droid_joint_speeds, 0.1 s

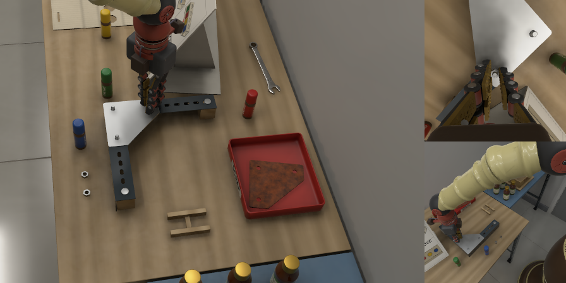R joints -54 33 28 71 0 48 166, 431 549 64, 0 0 -100, -93 38 0, 11. Torso joints 199. Camera 634 -288 1079, -4 60 -80, 97 20 11

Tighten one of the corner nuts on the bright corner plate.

[0.00, 0.03, -0.02, -0.03, 0.00, 0.06, 0.06, 0.80, 0.000]
